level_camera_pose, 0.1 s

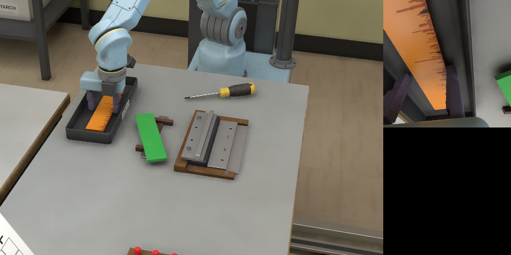R -173 884 1346, 0 100 0, 99 0 -17, 53. Camera 903, 1 57 82, 100 -3 0
R457721586500600500599500483053

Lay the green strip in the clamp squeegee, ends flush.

R457720586500600500599500483060
